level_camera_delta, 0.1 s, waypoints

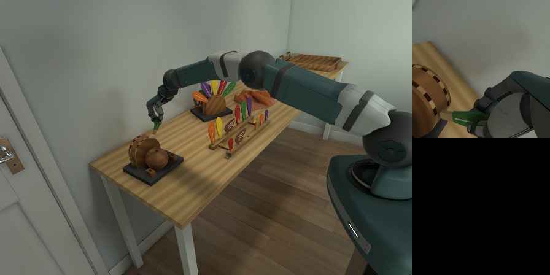R -240 472 947, 0 99 11, -82 -7 57, 2, tips 16 39 124, 24 56 125, 7 55 125. Base. Camera 653, -4 52 86, 100 7 0

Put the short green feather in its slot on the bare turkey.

R496505498501499500498t501509496i499495498m500495498 B500500500
